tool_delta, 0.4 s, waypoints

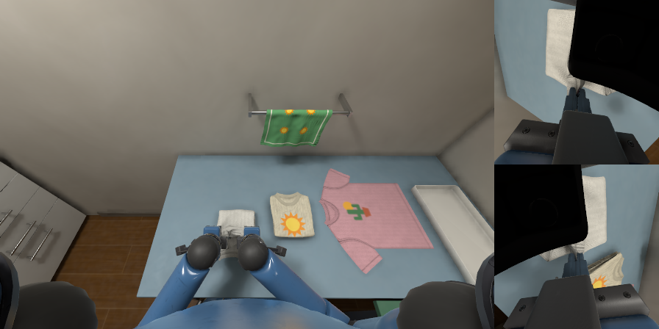R 15 709 227, 1 88 47, 0 -47 88, 4. L -109 709 227, 0 89 46, -1 46 -89, 5. Base. Head 0 52. Camera 791, 0 78 62, 100 0 0

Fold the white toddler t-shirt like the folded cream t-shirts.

R500495502500500500496 L501504504500500500495 E500501
